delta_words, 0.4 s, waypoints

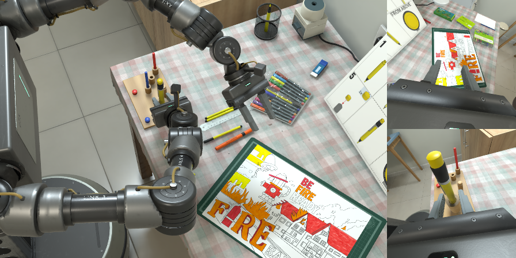R -96 1276 873, -34 50 79, 92 0 39, 33. L 179 1141 714, 49 61 -62, -79 0 -61, 50. Base. Camera 2107, 0 86 52, 100 0 0

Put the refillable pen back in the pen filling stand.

R right 7 up 4 near 19 open 3 L right 0 B500500500
